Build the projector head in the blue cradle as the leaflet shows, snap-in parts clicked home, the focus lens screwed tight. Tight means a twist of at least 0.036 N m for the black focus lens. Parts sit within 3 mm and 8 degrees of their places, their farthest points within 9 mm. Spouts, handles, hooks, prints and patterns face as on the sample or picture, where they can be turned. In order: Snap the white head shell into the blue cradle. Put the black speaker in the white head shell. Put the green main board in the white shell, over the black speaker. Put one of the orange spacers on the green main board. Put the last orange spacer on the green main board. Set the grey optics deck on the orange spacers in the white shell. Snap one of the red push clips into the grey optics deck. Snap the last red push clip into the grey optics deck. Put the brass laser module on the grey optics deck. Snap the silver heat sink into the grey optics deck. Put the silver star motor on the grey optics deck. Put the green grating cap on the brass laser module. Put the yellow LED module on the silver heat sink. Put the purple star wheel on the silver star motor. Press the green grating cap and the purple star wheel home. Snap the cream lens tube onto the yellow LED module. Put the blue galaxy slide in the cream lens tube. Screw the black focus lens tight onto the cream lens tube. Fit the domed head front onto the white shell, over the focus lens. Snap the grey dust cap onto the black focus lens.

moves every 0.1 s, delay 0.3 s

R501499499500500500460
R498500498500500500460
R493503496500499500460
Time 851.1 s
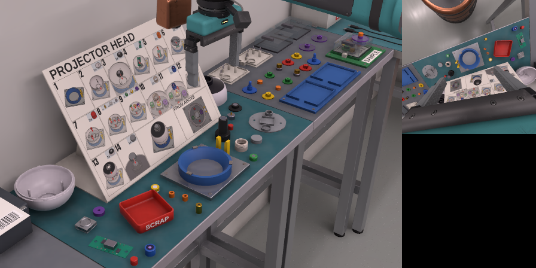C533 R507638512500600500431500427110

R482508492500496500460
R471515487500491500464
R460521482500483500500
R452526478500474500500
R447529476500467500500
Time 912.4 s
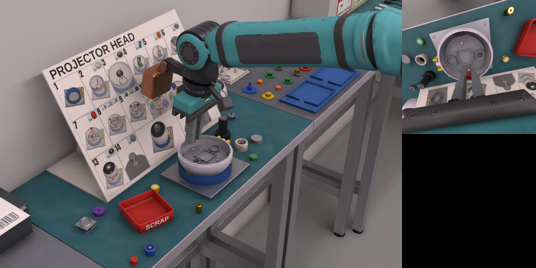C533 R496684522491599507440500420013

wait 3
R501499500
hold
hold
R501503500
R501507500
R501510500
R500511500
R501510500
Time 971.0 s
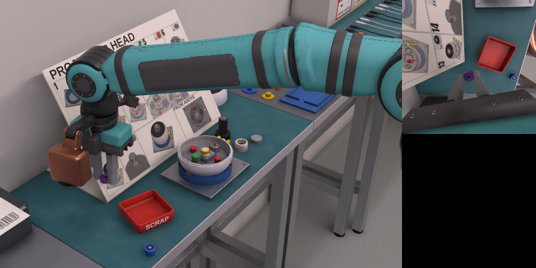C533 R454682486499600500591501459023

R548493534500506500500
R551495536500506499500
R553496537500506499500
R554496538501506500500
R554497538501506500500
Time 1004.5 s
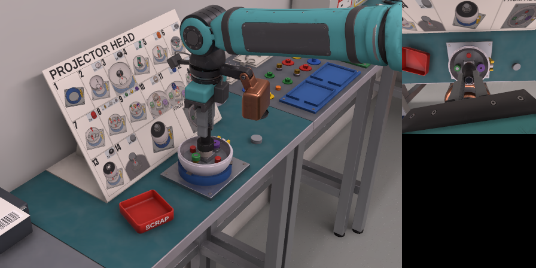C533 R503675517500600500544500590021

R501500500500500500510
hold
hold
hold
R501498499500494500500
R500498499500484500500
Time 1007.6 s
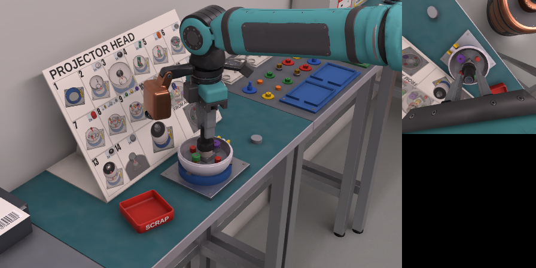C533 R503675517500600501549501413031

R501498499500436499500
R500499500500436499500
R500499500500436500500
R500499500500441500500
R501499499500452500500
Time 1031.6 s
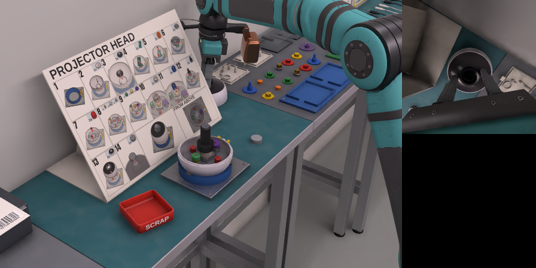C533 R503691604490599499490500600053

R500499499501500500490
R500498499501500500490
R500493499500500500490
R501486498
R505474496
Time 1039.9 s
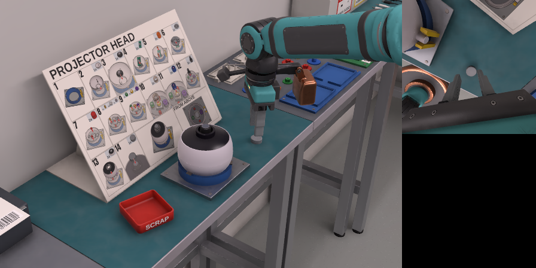C533 R534695549499600499485501599038

hold
hold
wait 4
R500504499
R500509498
R500513498
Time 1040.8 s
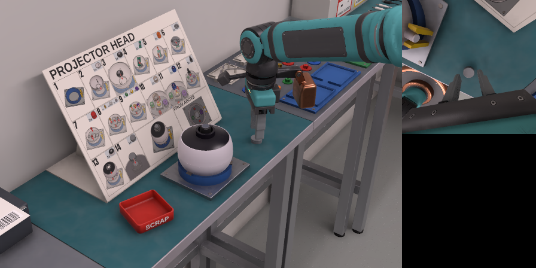C533 R534697550500600500485500599038

R500512498
R500508499
hold
hold
hold
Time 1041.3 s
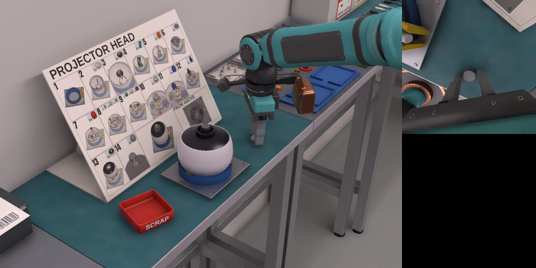C533 R534701549500600500485500599038

R501499499500500500462
hold
hold
hold
R500496499
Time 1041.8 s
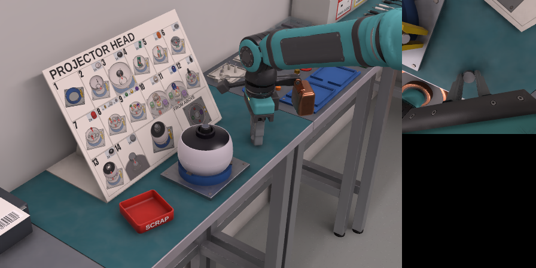C533 R534702549500600500485500599027

R500491499
R498481497
R494471493
R488462486
R481457478
R474455471
R469456466
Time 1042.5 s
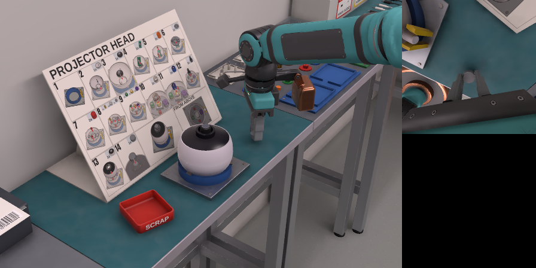C533 R534697549500600500485500599027

R466458463
R465461461
R465463461
R465463461500501501500
R467466463
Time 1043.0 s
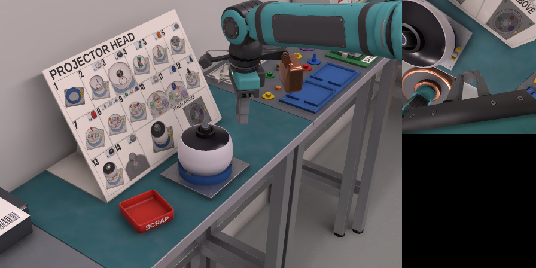C533 R522678537500600500485500599027

R471471467
R477481475
R485492483
R492499491
hold
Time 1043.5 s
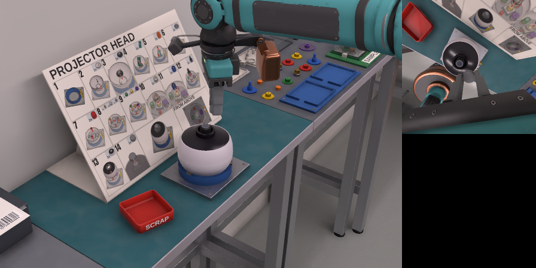C533 R507663521500600501486499599027

R500500498
hold
hold
hold
hold
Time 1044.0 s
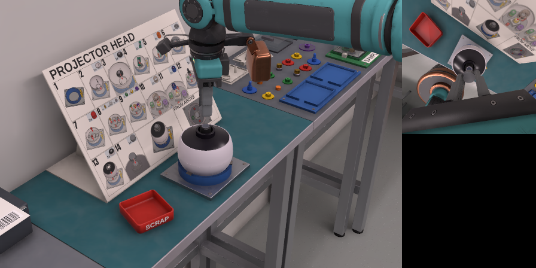C533 R503662517500600500486500599027

R501499500
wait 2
R501503500
R501508500
R502515500
R502520500
R501519500
R501515500
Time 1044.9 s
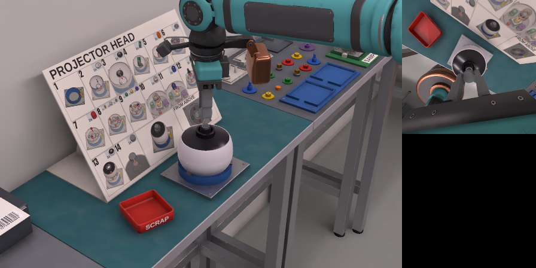C533 R503664517500600500486500599027

R501510499
R501508499
hold
hold
hold
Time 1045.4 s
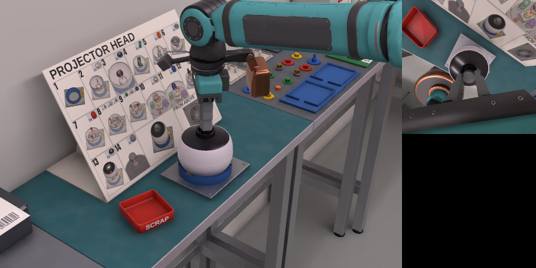C533 R503671517500600500486500599027

R501499500500500500510
R501499500500500500506
hold
hold
hold
R501494499
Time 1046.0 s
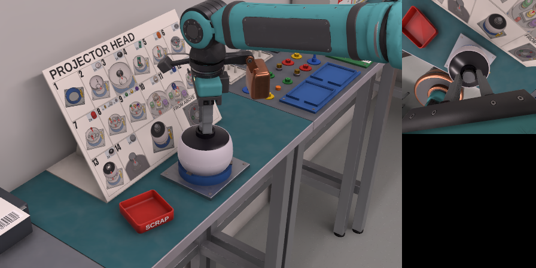C533 R503672517500600500486500599033

R501489499
R501488499
R501491500500500500467
R501497500
R501500500
R501502499
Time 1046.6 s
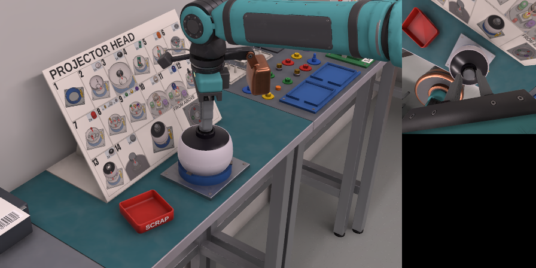C533 R503669517500600500486500599033

R501504499
R501507499
R501510500
R500513500
R500516500
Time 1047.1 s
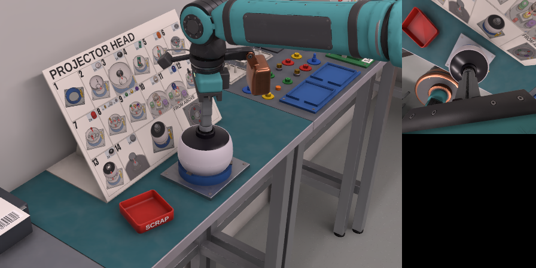C533 R503670517500600500486500599000

R500516500
R500515500
R500509500
R500502499
R501501499
hold
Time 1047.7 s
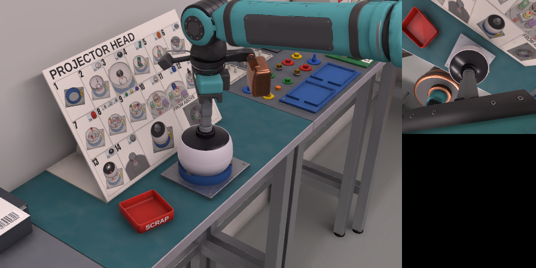C533 R503670517499600500486499599000

hold
hold
R501496499
R501490499
R502476498
R505464496500500500540
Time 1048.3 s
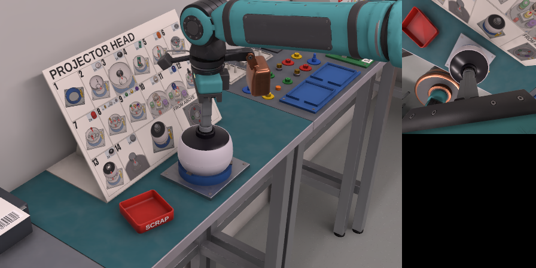C533 R503670517500600500486500599000

R511454492500500500540
R517452489500500500540
R519458487500500500540
R518468487500500500540
R513483490500500500540
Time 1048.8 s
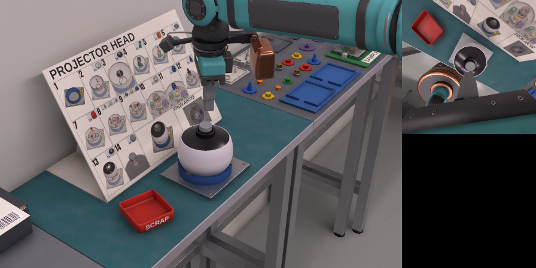C533 R505658515500600500486500599000

R508494494500500500522
R504500497
hold
hold
hold
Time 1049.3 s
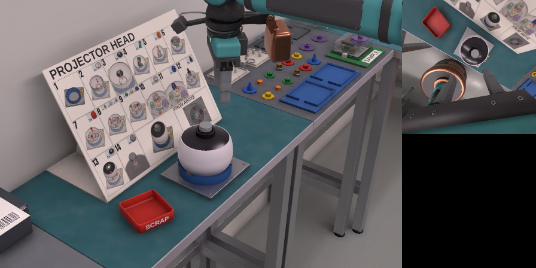C533 R511648511500600500486500599060

hold
hold
hold
hold
hold
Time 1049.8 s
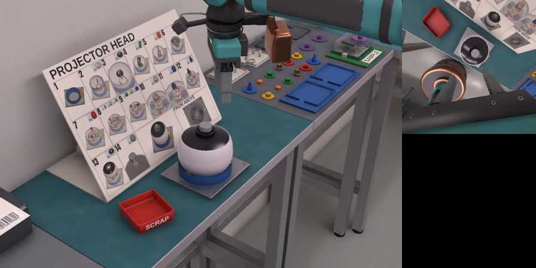C533 R511648511500600500486500599060

hold
hold
hold
hold
hold
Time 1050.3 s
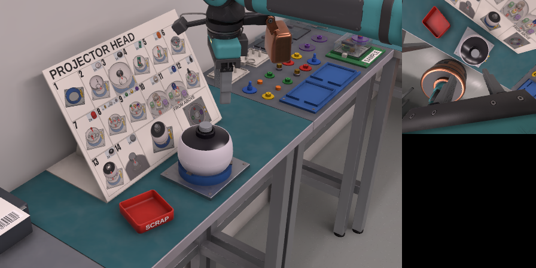C533 R511648511500600500486500599060

done
